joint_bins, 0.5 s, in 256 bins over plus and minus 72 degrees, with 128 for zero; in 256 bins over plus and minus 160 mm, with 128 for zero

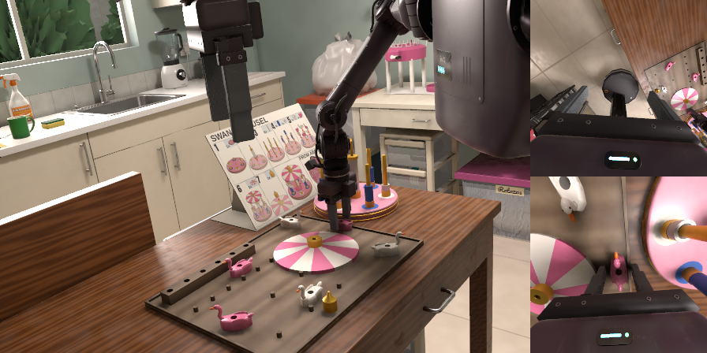R joints 79 97 -131 96 -38 -4 133, 225 -539 30, 0 0 -100, -72 -70 0, 46. L joints 149 30 -126 106 -76 46 167, 444 159 478, 0 0 -100, 21 -98 0, 110. Torso joints 808. Base. Camera 423 702 586, -1 -95 -31, -99 6 -13

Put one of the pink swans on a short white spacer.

128 128 128 128 128 128 128 0 128 128 128 128 128 128 128 255 128 128 128 128
